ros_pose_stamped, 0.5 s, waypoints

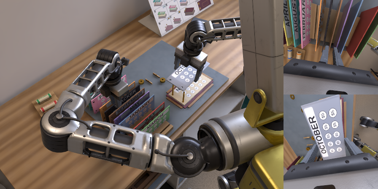R 463 -6 142, 9 5 -99, -86 -49 -10, 85. L 419 299 151, -1 0 -100, -90 -43 1, 15. Base. Camera -220 398 956, 61 -19 -77, -35 -94 -5
right_pose: {position: {x: 0.4633, y: -0.0058, z: 0.1421}, orientation: {x: -0.864, y: 0.501, z: -0.026, w: 0.044}}
right_gripper: {position: 0.0849}
left_pose: {position: {x: 0.4189, y: 0.2988, z: 0.1515}, orientation: {x: 0.847, y: -0.532, z: -0.003, w: 0.004}}
left_gripper: {position: 0.0149}
base: {forward: 0.0000, left: 0.0000, turn_left: 0.000}

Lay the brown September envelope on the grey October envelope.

right_pose: {position: {x: 0.4655, y: -0.0236, z: 0.1083}, orientation: {x: -0.845, y: 0.534, z: -0.001, w: 0.002}}
right_gripper: {position: 0.0750}
left_pose: {position: {x: 0.4186, y: 0.3002, z: 0.1010}, orientation: {x: 0.846, y: -0.533, z: -0.001, w: 0.000}}
